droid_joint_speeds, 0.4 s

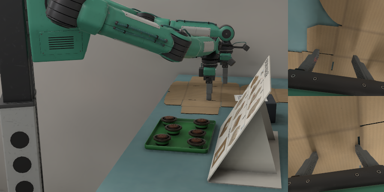R joints 66 -11 -82 43 -116 81 -105, 652 135 895, 0 0 -100, -35 -94 0, 91. L joints 63 21 -59 45 62 -86 -3, 768 266 918, -2 -6 -100, -35 -93 7, 80. Torso joints 766. Base. Camera 38 -1740 1475, 17 94 -29, 98 -18 -2

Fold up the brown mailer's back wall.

[-0.05, 0.25, -0.04, 0.54, -0.04, 0.09, 0.28, 0.17, -0.01, 0.02, 0.00, 0.06, 0.00, -0.01, 0.03, 0.27, -0.001, 0.000, 0.000, 0.000]
